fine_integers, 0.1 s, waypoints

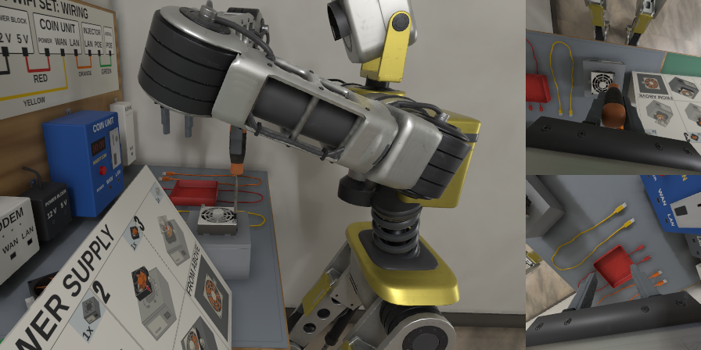R 475 -296 233, 0 0 -100, 94 -34 0, 59. L 291 2 282, 1 0 -100, 8 100 0, 29. Base. Camera 263 622 447, -4 -94 -34, -100 2 6
47497,-29578,23338,-25733,-18010,15,5945,29107,186,28248,1199,31268,17,2877,0,0,0

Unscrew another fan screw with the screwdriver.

47491,-29572,23331,-25622,-17985,-141,5945,29027,137,28249,9382,29853,-35,14,-1,4,0
